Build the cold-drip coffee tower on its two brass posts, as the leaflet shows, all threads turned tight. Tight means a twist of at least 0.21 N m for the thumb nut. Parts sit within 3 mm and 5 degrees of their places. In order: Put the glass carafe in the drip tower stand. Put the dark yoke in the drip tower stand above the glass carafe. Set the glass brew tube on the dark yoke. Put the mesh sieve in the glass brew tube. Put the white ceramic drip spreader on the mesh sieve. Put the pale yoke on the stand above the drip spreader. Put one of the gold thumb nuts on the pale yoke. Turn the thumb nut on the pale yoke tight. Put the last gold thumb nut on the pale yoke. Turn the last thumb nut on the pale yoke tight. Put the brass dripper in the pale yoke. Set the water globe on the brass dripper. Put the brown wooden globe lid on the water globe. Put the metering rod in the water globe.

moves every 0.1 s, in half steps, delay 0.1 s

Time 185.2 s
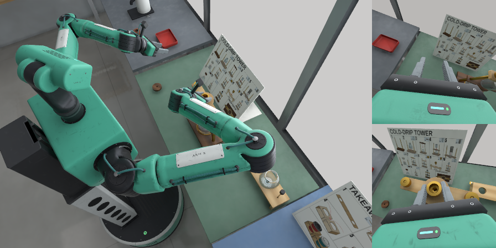C560 R504730414550567555574500432037e535667318 L452719483561564547561499421046e337693501

hold
hold
hold
R495486494
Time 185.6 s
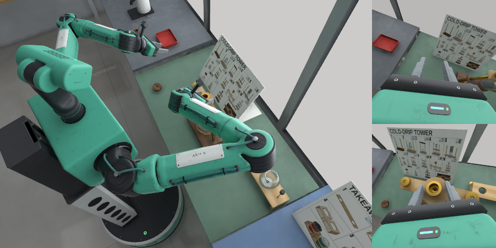C560 R504730414550567555574500432056e535667318 L452719483561564547561499421046e337693501

R486466485
R493448470500502500500
R512438454500506500500e496458445
R537442440500508500500
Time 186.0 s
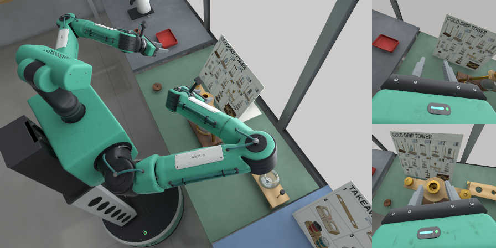C560 R503723410551567554573500432056e535663315 L452719483561564547561499421046e337693501

R562452434500512500500
R578462428500514500500
R582466429500514500500
R582468426500514500500
